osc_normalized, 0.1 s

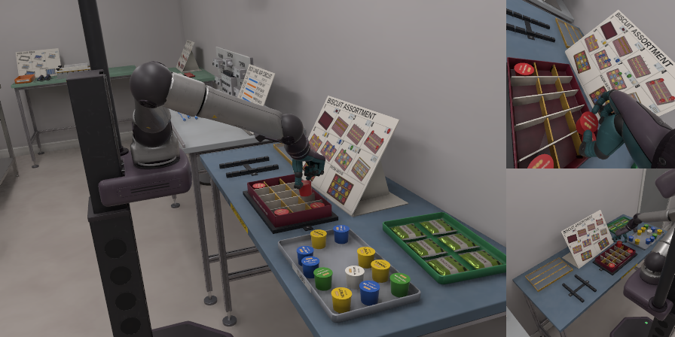R 453 -207 945, 2 5 -100, 75 66 5, 22, tips 17 21 107, 17 71 108, 6 44 64, -10 43 57, -22 41 52. Base. Camera -22 -1389 1460, 25 91 -34, 95 -29 -7

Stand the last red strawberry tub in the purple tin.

[0.021, 0.153, 0.002, 0.007, -0.002, 0.016, 0.86, 0.000, 0.000, 0.000, 0.000, 0.000, 0.000, 0.000, 0.000, 0.000, 0.000, 0.000, 0.000, 0.000, 0.000, 0.000, 0.000, 0.000, 0.000]
